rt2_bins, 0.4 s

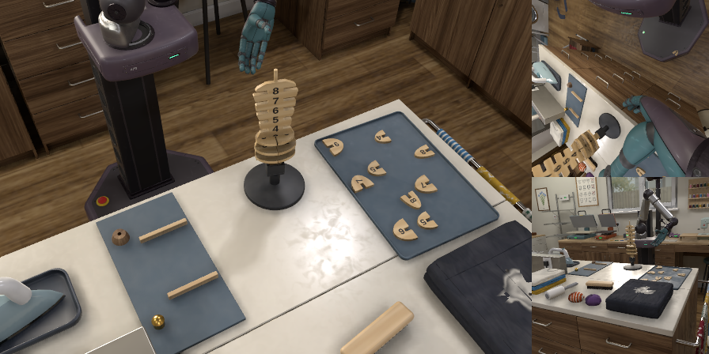R 362 229 1080, 91 -39 -11, -26 -37 -89, 96, tips 15 -20 119, 21 114 119, 4 115 121, -12 115 117, -28 110 98. Base. Camera 1384 -357 1950, -56 34 -75, 51 86 1

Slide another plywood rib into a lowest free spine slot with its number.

0 126 128 129 128 128 128 0 128 128 128 128 128 128 128 128 128 128 128 128 128 128 128 65 128 128
